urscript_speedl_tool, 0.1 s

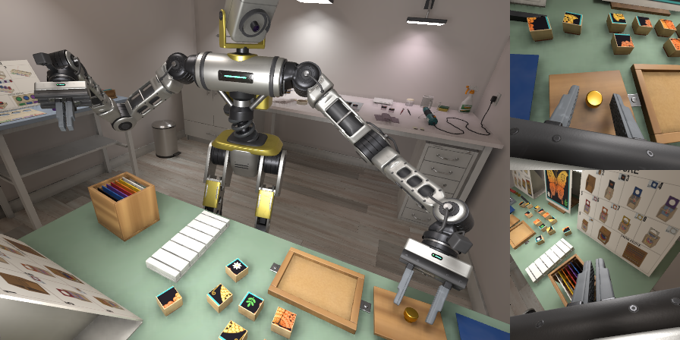R -450 221 609, 35 57 -74, -90 0 -43, 5. L 331 459 318, -50 64 -58, -75 0 66, 46. Base. Camera 501, 2 47 88, 100 -5 0

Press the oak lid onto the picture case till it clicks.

speedl(in_tool([0.000, 0.000, 0.000, 0.00, 0.00, 0.00]), a=5) # right
rq_move(238) # right
speedl(in_tool([-0.017, 0.006, 0.038, 0.00, 0.00, 0.00]), a=5) # left
rq_move(148) # left
set_base([0.000, 0.000, 0.00])
